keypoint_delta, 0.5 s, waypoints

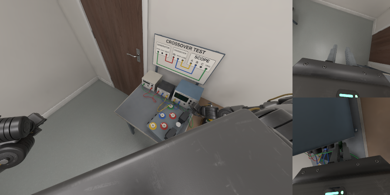R 359 716 391, -25 78 57, 68 56 -47, 10. L -538 472 160, -52 79 31, 52 1 85, 26. Base. Camera 1620, 0 82 57, 100 0 0

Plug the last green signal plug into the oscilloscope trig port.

R502500501507506496493495506 L502499503500501499500501499 B500500500
